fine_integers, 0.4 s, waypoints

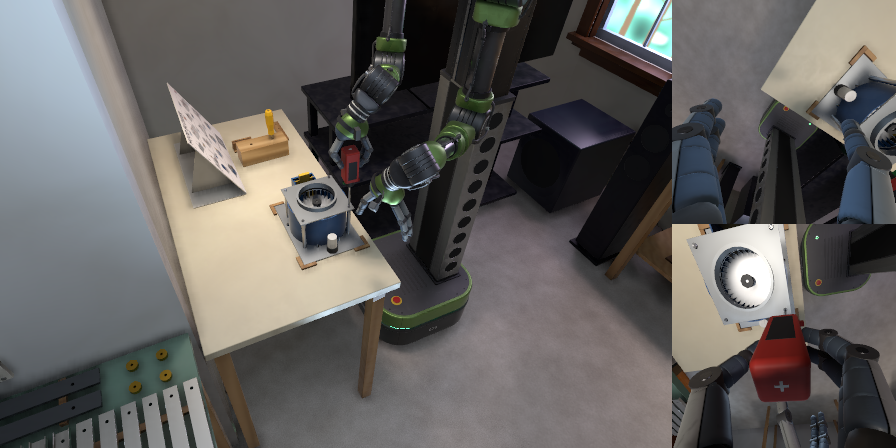R 406 145 1099, 1 1 -100, -100 7 -1, 35, tips 0 -27 145, 12 25 145, -12 26 145. L 401 342 1039, 0 -1 -100, 50 -86 1, 126, tips 0 75 146, 12 -74 146, -12 -74 147. Base. Camera 857 1047 1867, -29 -64 -71, -91 41 1
40584,14459,109937,-21263,22912,-50,3524,0,-2694,14476,1152,2523,14533,-1151,2557,14523,40128,34225,103941,30268,8190,28,12610,0,7484,14551,1152,-7434,14631,-1152,-7402,14669,0,0,0

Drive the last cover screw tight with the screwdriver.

40502,14350,110618,-21701,22561,-49,2026,0,584,13135,1152,-180,13560,-1152,-151,13525,40160,34236,103932,30267,8190,25,12551,0,7478,14555,1152,-7426,14638,-1152,-7393,14676,11,1,0
